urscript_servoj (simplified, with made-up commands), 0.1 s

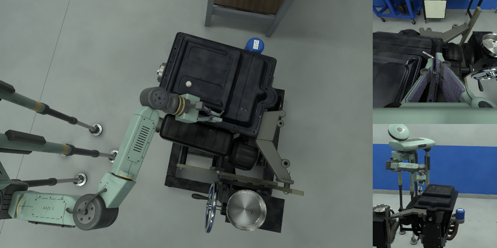R joints -46 109 -94 80 -125 80 84, 390 731 1020, 55 60 -58, 73 -68 -1, 4. Torso joints 618. Camera 476 552 1885, -14 9 -99, 56 83 0
servoj([-0.8098, 1.9040, -1.6373, 1.3896, -2.1744, 1.3985, 1.4579])
rq_move(247)
set_torso([0.618])

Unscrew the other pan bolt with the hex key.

servoj([-0.6604, 1.8844, -1.5757, 1.5091, -2.1410, 1.1889, 1.2597])
rq_move(255)
